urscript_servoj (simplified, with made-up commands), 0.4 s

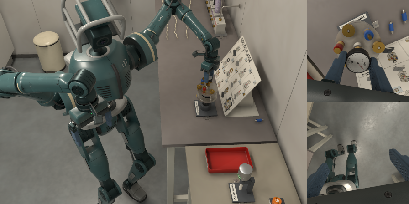R joints -16 139 41 91 -42 101 -148, 388 -279 543, 0 0 -100, 0 -100 0, 110. L joints 45 118 -64 120 -80 67 -166, 244 507 229, 1 0 -100, -16 99 0, 41. Torso joints 436. Base. Camera 1047 -600 1337, -54 48 -69, 68 73 -3
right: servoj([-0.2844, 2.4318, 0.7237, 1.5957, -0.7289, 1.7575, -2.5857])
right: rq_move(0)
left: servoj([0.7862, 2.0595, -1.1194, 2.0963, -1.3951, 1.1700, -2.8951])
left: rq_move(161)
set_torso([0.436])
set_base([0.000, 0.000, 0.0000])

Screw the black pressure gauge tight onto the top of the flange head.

left: servoj([0.7854, 2.0590, -1.1236, 2.0986, -1.3991, 1.1645, -2.8967])
left: rq_move(126)
